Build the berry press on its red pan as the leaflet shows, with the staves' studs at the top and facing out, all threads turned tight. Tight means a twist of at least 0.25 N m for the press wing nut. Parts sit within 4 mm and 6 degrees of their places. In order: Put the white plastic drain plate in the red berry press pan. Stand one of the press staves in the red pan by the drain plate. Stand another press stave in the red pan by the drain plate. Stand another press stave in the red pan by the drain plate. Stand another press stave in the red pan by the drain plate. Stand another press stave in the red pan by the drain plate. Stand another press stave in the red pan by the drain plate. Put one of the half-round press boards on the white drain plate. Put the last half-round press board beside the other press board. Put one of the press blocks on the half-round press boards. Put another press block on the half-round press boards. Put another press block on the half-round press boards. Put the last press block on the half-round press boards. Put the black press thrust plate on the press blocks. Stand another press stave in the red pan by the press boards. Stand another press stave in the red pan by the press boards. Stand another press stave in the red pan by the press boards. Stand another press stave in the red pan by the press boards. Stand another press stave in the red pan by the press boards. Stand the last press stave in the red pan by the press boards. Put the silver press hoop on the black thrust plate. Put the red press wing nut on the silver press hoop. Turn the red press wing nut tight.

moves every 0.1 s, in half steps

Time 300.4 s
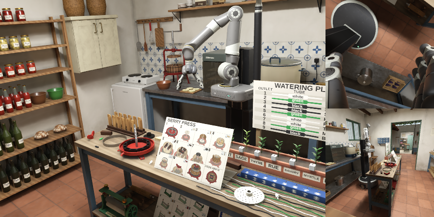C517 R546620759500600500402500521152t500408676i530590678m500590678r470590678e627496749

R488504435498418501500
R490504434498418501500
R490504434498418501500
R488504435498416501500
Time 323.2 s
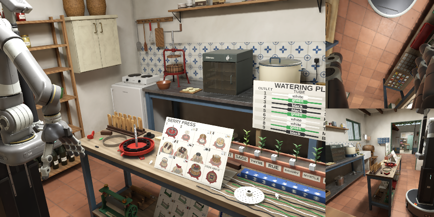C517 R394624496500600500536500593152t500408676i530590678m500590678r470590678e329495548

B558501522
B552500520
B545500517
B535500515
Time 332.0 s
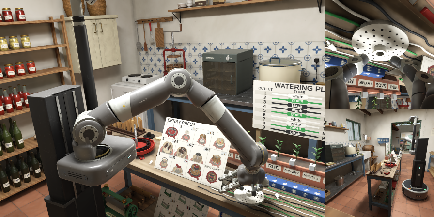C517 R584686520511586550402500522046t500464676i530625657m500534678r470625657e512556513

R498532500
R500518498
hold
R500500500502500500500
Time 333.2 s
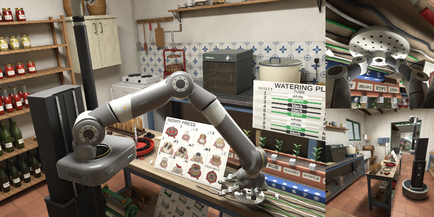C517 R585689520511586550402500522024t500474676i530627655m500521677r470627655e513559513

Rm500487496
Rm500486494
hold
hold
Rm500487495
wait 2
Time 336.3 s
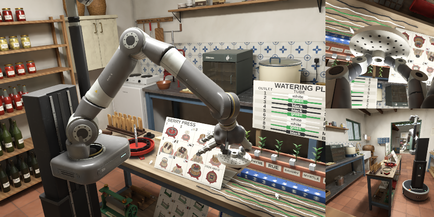C517 R560628500523585546411499545023t500472677i530627655m500519676r470627655e475516512

B461501480
R498498498500502500500 B456501479
B450501476
B445501473
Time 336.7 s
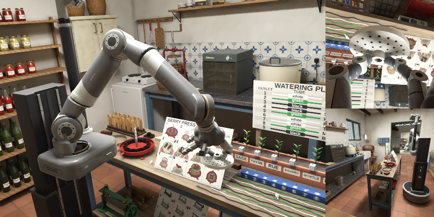C517 R541628499527586544415499552023t500472677i530627655m500519676r470627655e458516517

B441502471
B438502469
B435502469
B432502467
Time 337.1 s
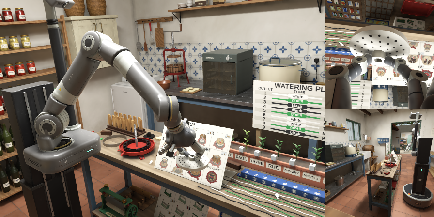C517 R516628501531586542420499560023t500472677i530627655m500519676r470627655e435516527

R498498500 B430502466
B430502466
B430502465
B430503465
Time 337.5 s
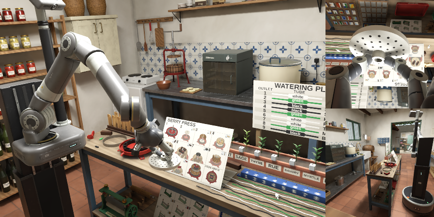C517 R491628505535585538426499568023t500472677i530627655m500519676r470627655e410516541

B430503465
B432502468
B434502470
B437502469
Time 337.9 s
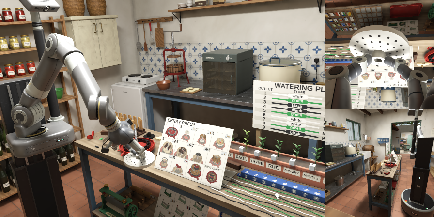C517 R461628514539586534435499576023t500472677i530627655m500519676r470627655e388516556

B441502471
B446502474
B451502476
B455501479
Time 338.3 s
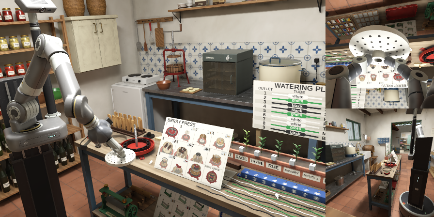C517 R441628521542586531442500581023t500472677i530627655m500519676r470627655e370516570

B460501482
R501498504 B467501484
B473501487
B480501491
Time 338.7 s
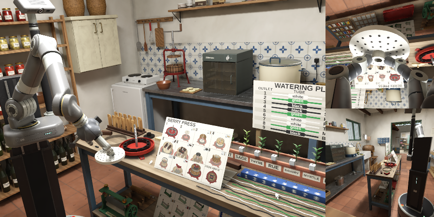C517 R429628527543586529446500584023t500472677i530627655m500519676r470627655e360516580

B487501494
B493500497
B498500501
B500500508
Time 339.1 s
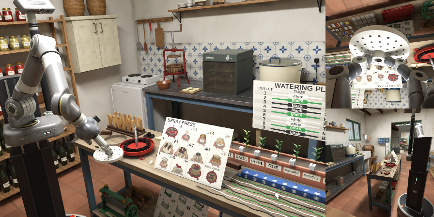C517 R428628529543585529446500584023t500472677i530627655m500519676r470627655e358516583

B501500518
B501500529
R501500502 B500500539
R501500502 B500500549
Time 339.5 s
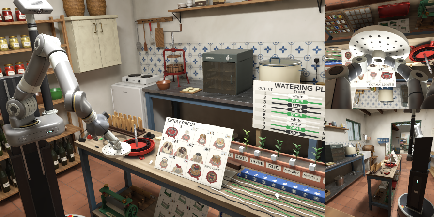C517 R435628541541585532439499579023t500472677i530627655m500519676r470627655e361516589

R501498504 B500500557
B500500563
B500500568
B500500573
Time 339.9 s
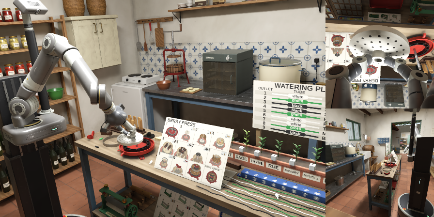C517 R450628574532586540423499563023t500472677i530627655m500519676r470627655e366516602

B500501576
B499501578
B499501578
B500501577
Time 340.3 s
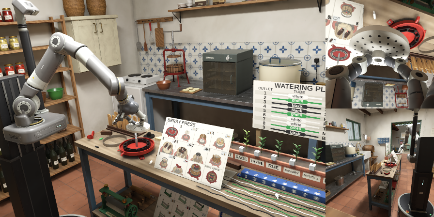C517 R456628612522586547410499543023t500472677i530627655m500519676r470627655e368516620

B500501574
B500501569
R498498500500498498500 B499501565
B499501558
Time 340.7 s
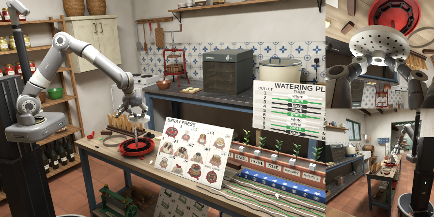C517 R455628643513586550403500525023t500472677i530627655m500519676r470627655e367516635

R499498497500500500500 B500501551
B500501543
B499501533
B499501523
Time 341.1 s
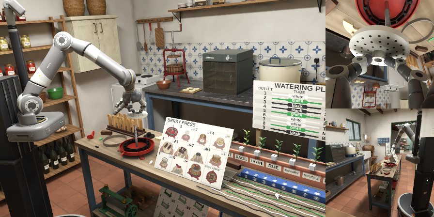C517 R450628665505586551401500510023t500472677i530627655m500519676r470627655e364516645

R499498497 B500501514
R503500495
R502500496
hold
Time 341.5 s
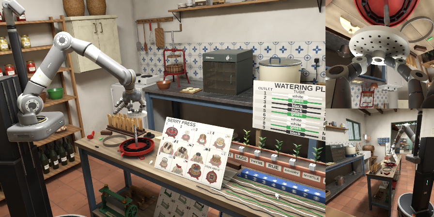C517 R449628667504586552400500509023t500472677i530627655m500519676r470627655e364516646

hold
hold
hold
R490508490500506500500 B500500500
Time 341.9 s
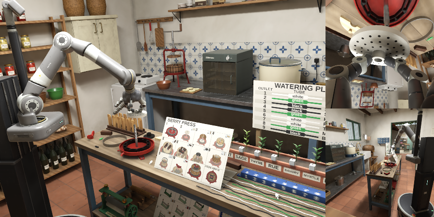C517 R449628667504586552400500509023t500472677i530627655m500519676r470627655e364516646

R479518479500510500500
R477528476500510500500
R480534478500510500500
R489536487
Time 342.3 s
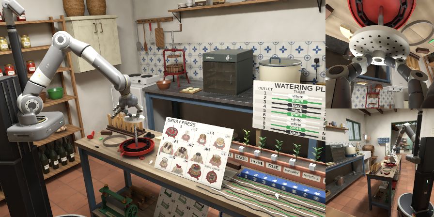C517 R445635662509586551401500517023t500472677i530627655m500519676r470627655e362515646

R496532495
R498518499
R499504497498502499500
hold
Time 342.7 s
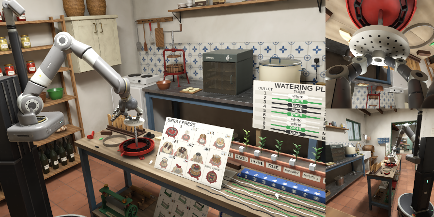C517 R444638662509586551402500518023t500472677i530627655m500519676r470627655e364516646

R500498500500500500500
hold
R500500500
R496506500499504493500
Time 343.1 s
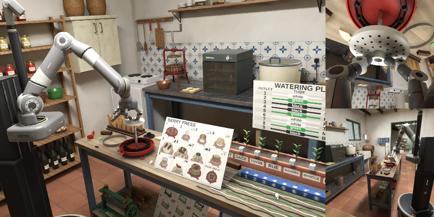C517 R444639662510586551402501518023t500472677i530627655m500519676r470627655e364516646

R496516500498508487500
R496522500499506490500
R498522499
R499522497
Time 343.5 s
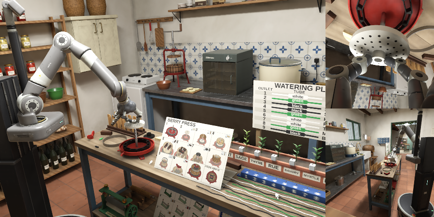C517 R444644662516585549402507521023t500472677i530627655m500519676r470627655e363516647

R498524499
R499528502
R500536500
R501552498
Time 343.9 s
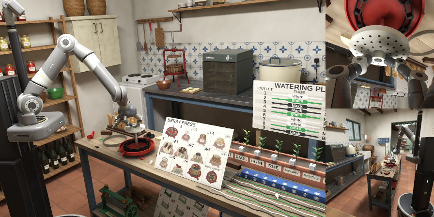C517 R444651662516585550402506521023t500472677i530627655m500519676r470627655e367519648

R501564498
R500572500
R498574499
R498572499
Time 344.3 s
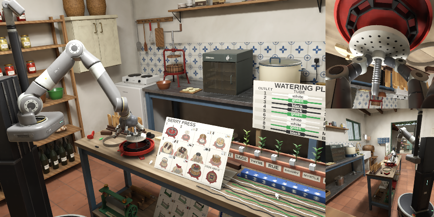C517 R444666662516585550402506521023t500472677i530627655m500519676r470627655e376528649

R498566499
R500550500
R500534500
R499528497
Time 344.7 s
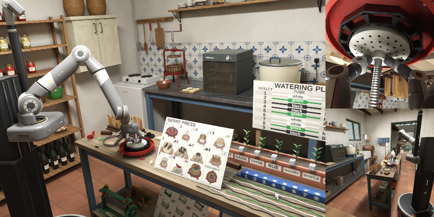C517 R444679662516585550402506521023t500472677i530627655m500519676r470627655e383536650

R498526499
R500516500
hold
hold
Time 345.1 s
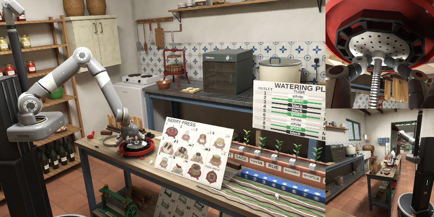C517 R444681662517585550403507521023t500472677i530627655m500519676r470627655e385539650

hold
Rt500505499m500491497
Rt500502500m500497499
Rt500499500m500501500
Rt500498500m500502500
Rt500497500m500503500
Rt500496499m500504500
Rt500494499i500499501m500509501r500499501
Rt500496499m500508502
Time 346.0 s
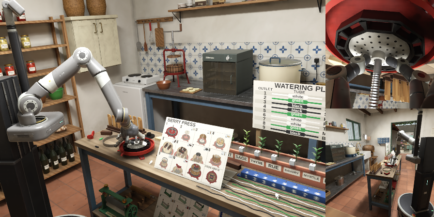C517 R444682662516585549403506521033t500468677i530627655m500524676r470627655e385539650

Rt500498499i500498501m500506502
Rt500500499i500499501m500504501r500499501
Rm500504501
Rm500505501
R499498502
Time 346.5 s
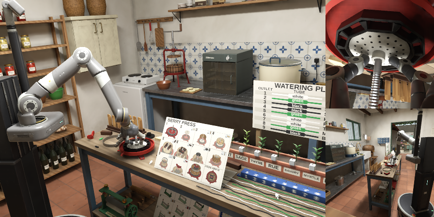C517 R444681662516585550403506521040t500466676i530625656m500530678r470625656e385539650

R499484502m500505501e489490508
R500470500m500503501
R500466500m500499500
R501470498
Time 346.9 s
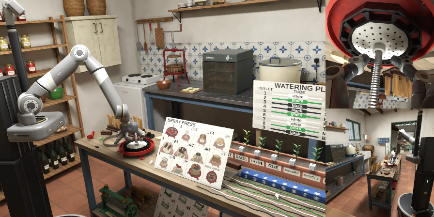C517 R444675662517585549403507521044t500466676i530625657m500533678r470625657e382535651

R500482500
hold
hold
hold
R501474503500496500500t500508500m500491500
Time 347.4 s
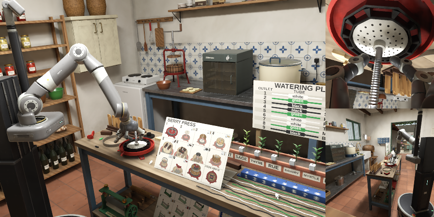C517 R444674662516585549403506521043t500466676i530625657m500532678r470625657e381534651

R501446510497490501500t500503499i500499501m500495499r500499501
R501434530493470501500t500512497i500496503m500482495r500496503
R503438552488450500500t500505500i500499500m500495500r500499500
R506460565486438501500t500503501i500501499r500501499
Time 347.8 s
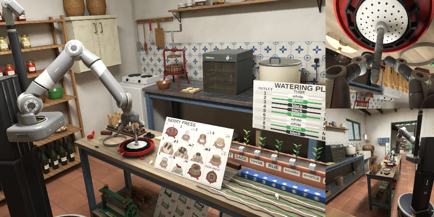C517 R444661669506588548400507499021t500475674i530622659m500519676r470622659e375528652

R504480571484432500500t500499501m500504502
R505492578484426496500t500508498i500497503m500487496r500497503
R504496584483420493500t500502500i500500501m500500501r500500501
R501498585484418491500t500505499i500498502m500492498r500498502
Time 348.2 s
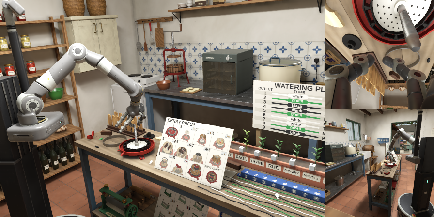C517 R445658683487593535413506451015t500477675i530623658m500516676r470623658e376534660

R496498587486418488500t500498501i500502498m500507502r500502498
R493496583490418485500i500501499m500505501r500501499
R491496582491418484500
R488498580494418483500i500503497r500503497
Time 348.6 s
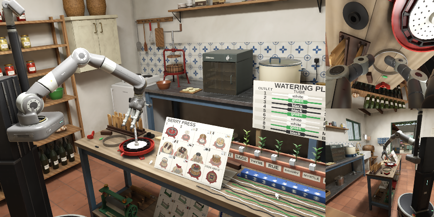C517 R444658701480597514461505408019t500477675i530622659m500520678r470622659e375542670

R484498578496420482500
R482496574499420481500
R480496574502418480500i500503497
R478496573505418482500
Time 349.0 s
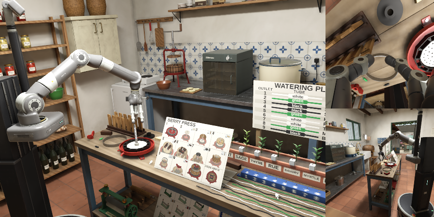C517 R440657720491600501532503405021t500477675i530622659m500521678r470622659e369543677

R476496569509420484500r500504496
R473496565511420483500
R472496564513420484500
R468496562516420488500
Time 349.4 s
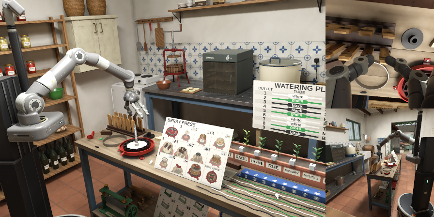C517 R435657734501600505578502437021t500476675i530622659m500521678r470622659e366540678

R469498561518420492500
R468498558518420496500
R465496559520420497500
R464498558521418500500
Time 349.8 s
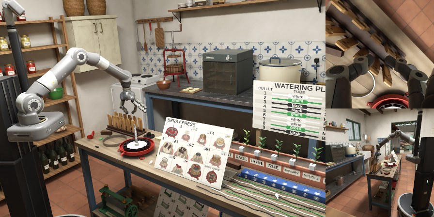C517 R427656750498598520600501504021t500476675i530622659m500521678r470622659e370539673

R463498555519420503500
R466500554517422507500
R467500552516426509500
R475500541513442509500
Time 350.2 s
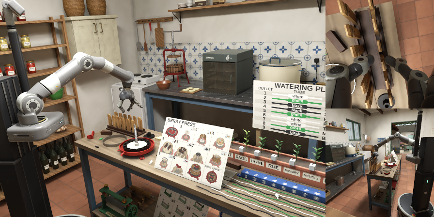C517 R418655763481595526579500562021t500476675i530622659m500521678r470622659e378549673

R483498527510462508500
R491498513504482505500
hold
hold
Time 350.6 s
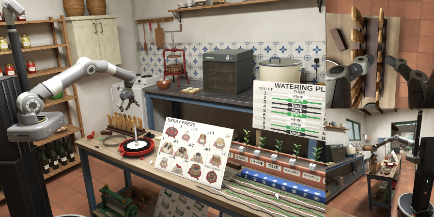C517 R416655766473593525566500575021t500476675i530622659m500521678r470622659e380556675

hold
R499524502502500501500
R498546504
R500554504499500502500
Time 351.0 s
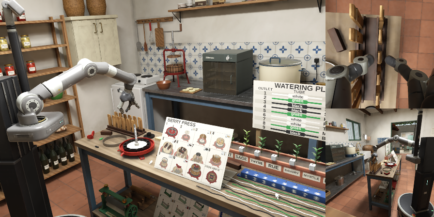C517 R416660767472593525566500575021t500476675i530622659m500521678r470622659e381559675

R501550503
R500544500
R498536499
R498522499
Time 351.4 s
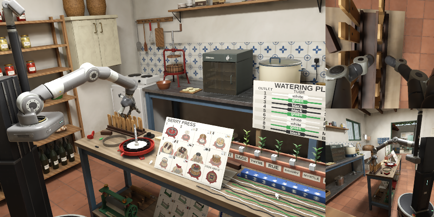C517 R416670767471593525566500575021t500476675i530622659m500521678r470622659e382566677

hold
hold
hold
Rt500503500i500503497m500496500r500503498
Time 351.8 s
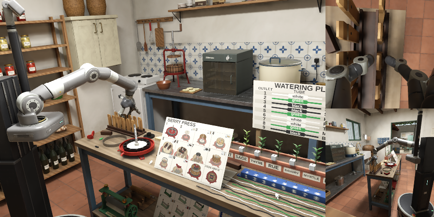C517 R416671767472593525566500575021t500476675i530622659m500521678r470622659e382566677

Rt500504500m500495500
Rm500495500
Rt500504500i500503497m500495500
Rt500504500m500495500
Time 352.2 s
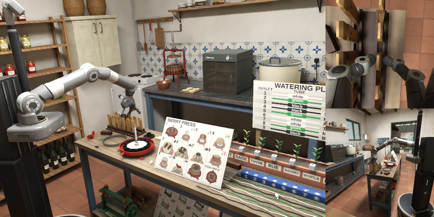C517 R416671767472593525566500575012t500480675i530621660m500516678r470624657e382566677

Rt500504500m500495500
Rt500499500m500499499
Rt500509496i500502498m500485493r500497503
Rt500518492i500498501m500471485r500493506
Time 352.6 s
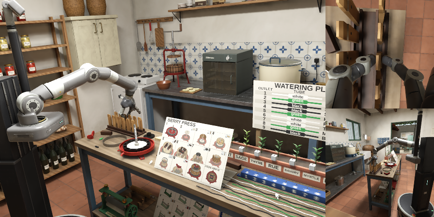C517 R416671767472593525566500575008t500482675i530621661m500513678r470624657e382566677

Rt500525488i500495504m500463479r500493506
Ri500494505r500492506
R501500498505502496500t500524488i500495504r500492506
R499498497508504493500i500496503m500464479r500492506
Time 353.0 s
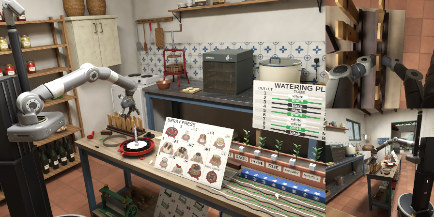C517 R416671767472593525567499575005t500484675i530613667m500512677r470616664e383564676

R499490497507504495500r500492505
R500484500i500498501r500492505
R500482500i500498501r500492505
R500482500r500492505
